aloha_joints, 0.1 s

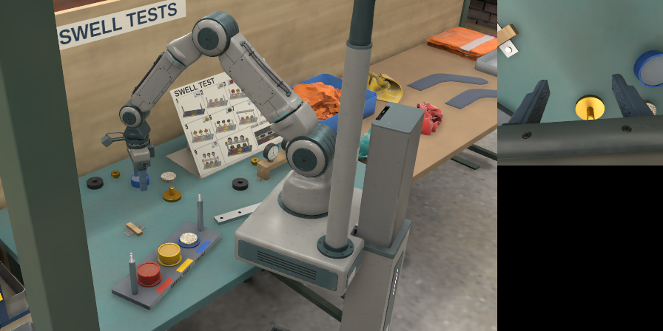R joints -3 41 7 103 -7 37 -35, 571 68 933, 0 0 -100, 75 -66 0, 74. Torso joints 601. Base. Camera -439 1325 1967, 39 -76 -53, -88 -47 2
[-0.045, 0.714, 0.115, 1.792, -0.121, 0.645, -0.619, 0.67, 0.601, 0.000, 0.000, 0.000]

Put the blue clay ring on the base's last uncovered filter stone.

[0.049, 0.795, 0.116, 1.647, -0.126, 0.706, -0.719, 0.67, 0.601, 0.000, 0.000, 0.000]
